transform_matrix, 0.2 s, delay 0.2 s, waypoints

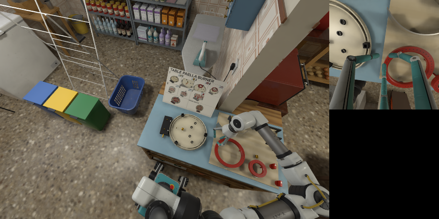R 500 -177 902, -6 5 -100, -24 -97 -4, 32, tips 0 -23 200, 20 11 200, -19 11 200. Base. Camera 109 23 1797, 42 23 -88, 47 -88 -1
matrix: 0.969 -0.242 -0.057 0.500 -0.239 -0.970 0.053 -0.177 -0.068 -0.038 -0.997 0.902; gripper: 0.032; thumb: 0.000 -0.023 0.200; index: 0.020 0.011 0.200; middle: -0.019 0.011 0.200
base: 0.000 0.000 0.000

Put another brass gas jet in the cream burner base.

matrix: 0.066 -0.996 -0.063 0.512 -0.995 -0.070 0.070 -0.280 -0.074 0.058 -0.996 0.910; middle: -0.020 0.011 0.200
